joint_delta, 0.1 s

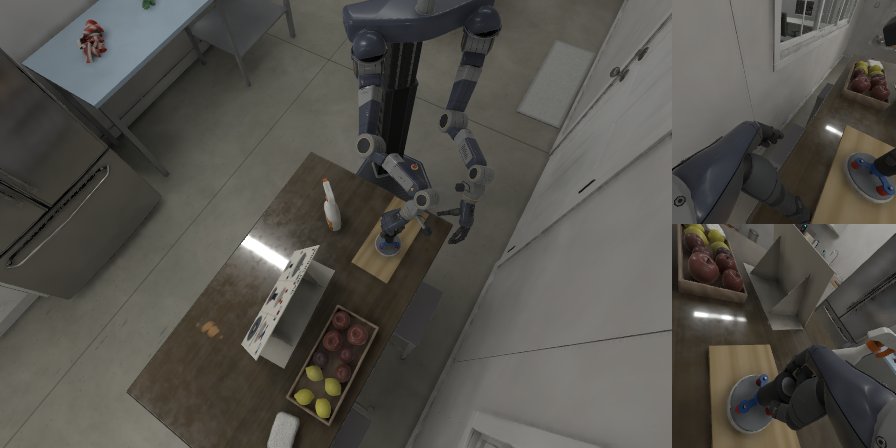R joints 10 66 -53 41 11 -104 105, 637 -264 133, 1 -1 -100, 1 -100 1, 20, tips 15 23 124, 17 70 126, 6 45 62, -10 42 56, -22 41 51. L joints -28 50 28 54 4 -63 21, 663 -52 134, -6 -61 -79, -99 -8 14, 96, tips 15 12 123, 21 -106 124, 4 -106 125, -13 -107 122, -28 -104 102. Torso joints 737. Base. Camera 1100 -509 1425, -40 4 -92, 22 97 -6

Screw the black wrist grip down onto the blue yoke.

R499500501500502498499504t500496500i501502500m500500500r500500500l500500500 L499499500503501499500500t500500500i500500500m500500500r500500500 B500500500
